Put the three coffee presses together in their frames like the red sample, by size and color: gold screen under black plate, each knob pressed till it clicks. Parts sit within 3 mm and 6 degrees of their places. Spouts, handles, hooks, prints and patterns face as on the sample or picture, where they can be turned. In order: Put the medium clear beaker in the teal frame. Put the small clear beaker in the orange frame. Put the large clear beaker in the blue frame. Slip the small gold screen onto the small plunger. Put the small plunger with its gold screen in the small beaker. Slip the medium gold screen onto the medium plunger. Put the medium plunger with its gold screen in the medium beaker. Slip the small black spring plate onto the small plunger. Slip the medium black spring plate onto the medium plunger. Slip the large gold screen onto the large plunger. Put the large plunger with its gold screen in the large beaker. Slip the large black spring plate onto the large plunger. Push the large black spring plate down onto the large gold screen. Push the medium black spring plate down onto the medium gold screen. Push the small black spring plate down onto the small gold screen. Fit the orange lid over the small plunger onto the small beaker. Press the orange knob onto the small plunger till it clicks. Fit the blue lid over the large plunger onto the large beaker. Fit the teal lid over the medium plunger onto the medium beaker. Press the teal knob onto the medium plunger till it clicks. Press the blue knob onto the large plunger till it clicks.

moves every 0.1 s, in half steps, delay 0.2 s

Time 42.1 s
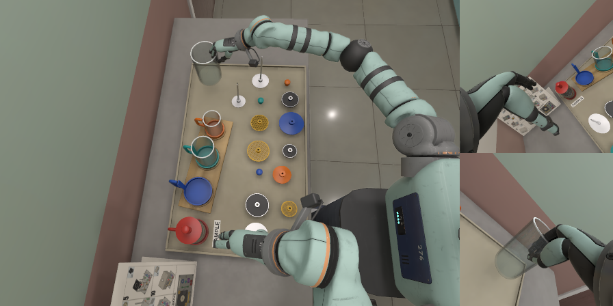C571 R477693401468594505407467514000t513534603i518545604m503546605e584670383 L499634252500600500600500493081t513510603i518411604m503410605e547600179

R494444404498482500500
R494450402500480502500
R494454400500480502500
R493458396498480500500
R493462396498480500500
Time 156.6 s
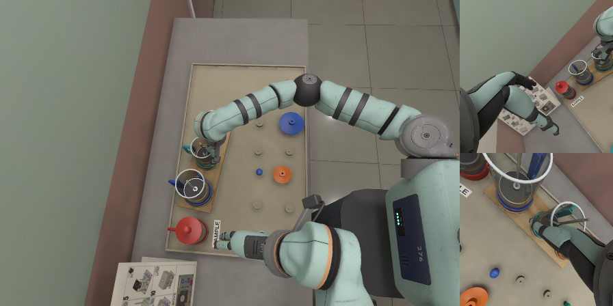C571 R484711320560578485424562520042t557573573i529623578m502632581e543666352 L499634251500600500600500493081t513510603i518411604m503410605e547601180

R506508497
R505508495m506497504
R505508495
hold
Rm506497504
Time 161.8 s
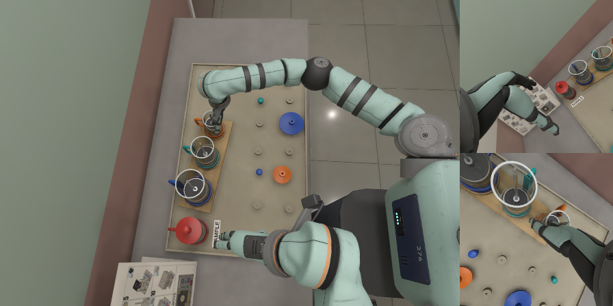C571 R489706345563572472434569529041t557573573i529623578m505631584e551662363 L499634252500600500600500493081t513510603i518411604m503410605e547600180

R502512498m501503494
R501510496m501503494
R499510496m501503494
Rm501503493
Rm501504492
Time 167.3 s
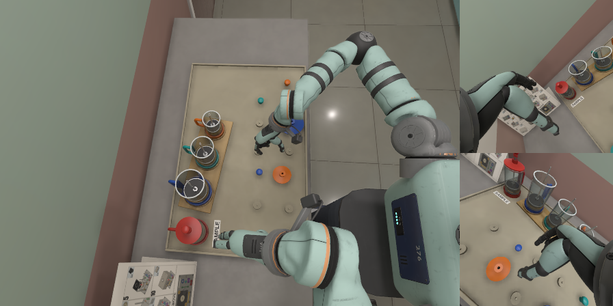C571 R520703320525593472403525496037t513504605i513570605m505536562e584664384 L499634252500600500600500493081t513510603i518411604m503410605e547600180

R530536475488486516500t500501500i500495500
R530542475486486516500t500508500i500495500
R531546477486486516500
R527552479488486514500t500509500i500496500
R522558484489488510500t500501499i500495499
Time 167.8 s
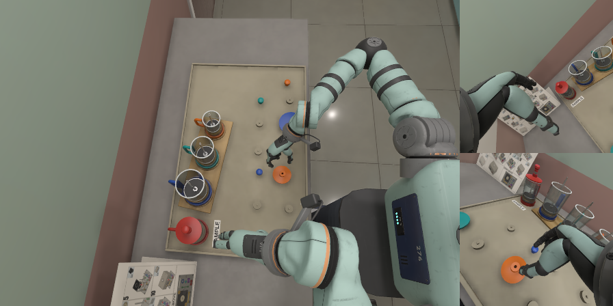C571 R528714312515592464402508480029t513509605i513565605m505536562e595673386 L499634252500600500600500493081t513510603i518411604m503410605e547600180

R514548490495492505500t499500500i499499500e525550490
R507532493498498502500t499500500i499500500e511536490
R503516495t500506499i500496499
Rt500504500i500499500
Rt500504499i500496499
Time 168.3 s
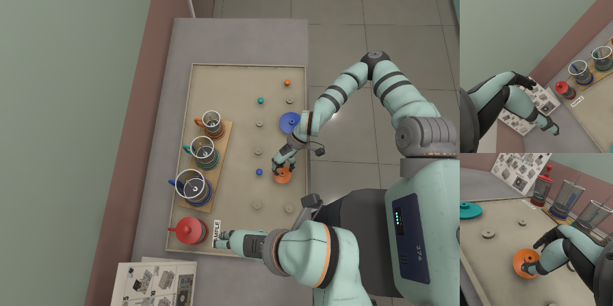C571 R531727309511591459404500473023t513514605i512562605m505536562e603685384 L499634252500600500600500493081t513510603i518411604m503410605e547601180

Rt499500500i500502501
Rt500501500i500500501
R500504500t500503500i500498500
R498512500t500501500i500499500
R500516500
R502516500t500501500i500499500
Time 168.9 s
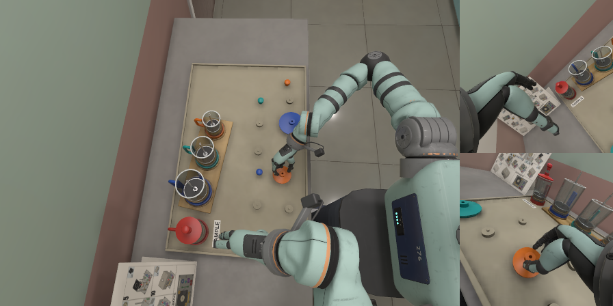C571 R531729310511591459404500473016t513519604i513559605m505536562e603686383 L499634252500600500600500493081t513510603i518411604m503410605e547601180

R502510498t500504500i500495500
R502504498
Rt500504500i500495500
Rt500504500i500495500
Rt500501500i500497499
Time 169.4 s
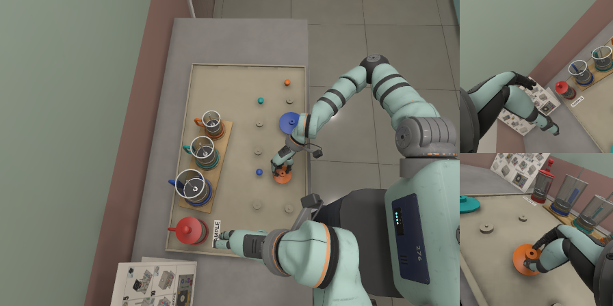C571 R531732310511591459404500473013t513522604i513557606m505536562e604689383 L499634252500600500600500493081t513510603i518411604m503410605e547601180

Rt500506499i501492498
R504492499t500510497i501487496m500500498
R504480499t501513496i502486496m500500497
R498462500t501508498i501492498
R490446504502498502500t501504499i501496499m500500497
R474432516504498501500
R458422529504500501500m500500497
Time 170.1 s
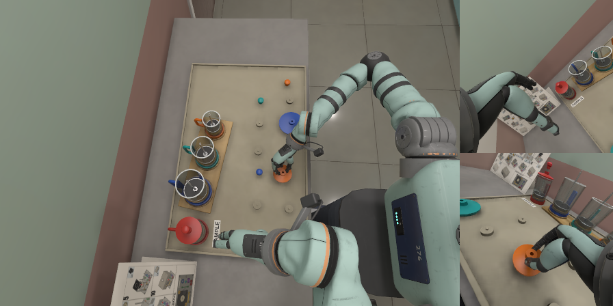C571 R531728310511591459404500473008t513524604i513553605m505536559e603685384 L499634252500600500600500493081t513510603i518411604m503410605e547601180

R444424540506500501500t500505499e466458504
R434432545506500501500
R429438548507500503500i500495499m500501499
R426444553507500503500t501507498i501493498m500501499
R424450553507502503500t501508498i501492498m500501498
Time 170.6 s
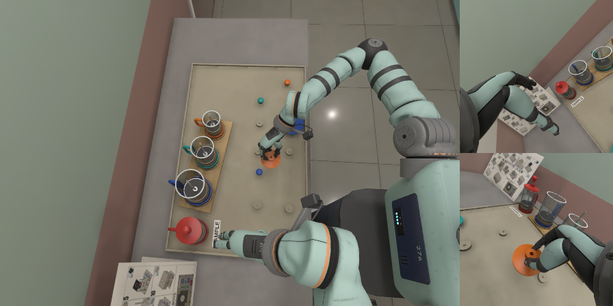C571 R518709320511593464404501472009t513524604i513553605m505536556e595673386 L499634252500600500600500493081t513510603i518411604m503410605e547600180

R424454553507502503500t501509498i501491498
R422456555509500503500t501510498i501490497m500500498
R420460556509500505500t501511497i501489496
R418466556509502505500i502489496
R418472558507502503500
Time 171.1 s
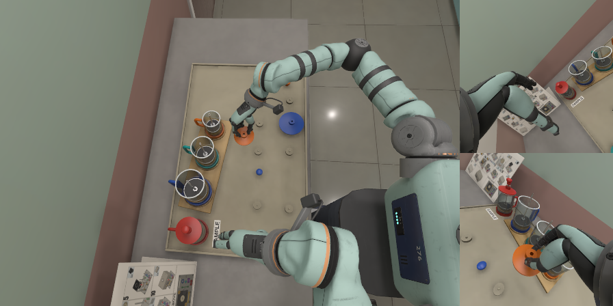C571 R496696336509595469404501472009t513524604i513553605m505538554e581670382 L499634252500600500600500493081t513510603i518411604m503410605e547600179

R422480555507500503500
R429488548
R451500534504502501500
R475510518
R489510508
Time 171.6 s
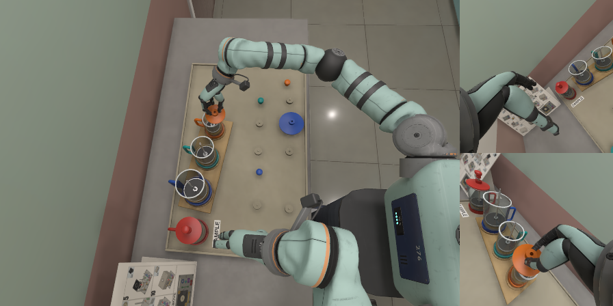C571 R473689352508596473404500472008t513524604i513552605m505537553e562668372 L499634252500600500600500493081t513510603i518411604m503410605e547600179

Rt501510497i501491497
Rt501506499i500495499
R504496497502500502500t501505499i500496499
Rm500500501
hold
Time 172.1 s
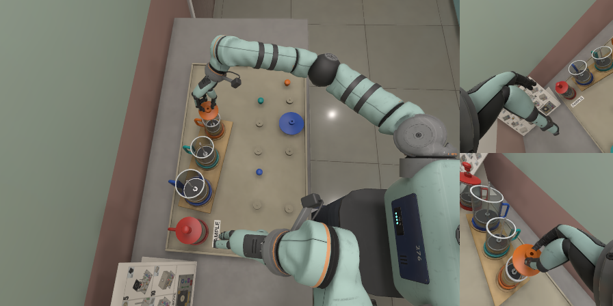C571 R469691355507596475404500473008t513524604i513553605m505537553e558668369 L499634252500600500600500493081t513510603i518411604m503410605e547600179

Rt501505499m500500502
R502500498492500499500
R502504498481500497500
R502506498483502497500
R502508500488500498500
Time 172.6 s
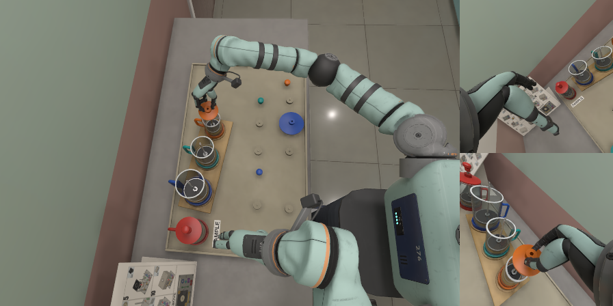C571 R469692355507596473404499472009t513524604i513553605m505537555e558668369 L499634252500600500600500493081t513510603i518411604m503410605e547600179

R502510500494500499500
R503510495
R503512495
R504514497
R506520499
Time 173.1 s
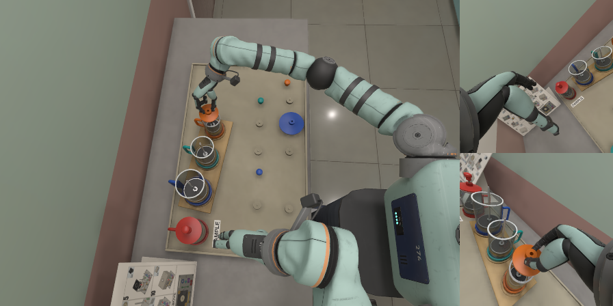C571 R469695354509593463404499473009t513524604i513553605m505537555e558670368 L499634252500600500600500493081t513510603i518411604m503410605e547600179

R506526499
R504526499
R504520499500500500500
R504514497
R504512497
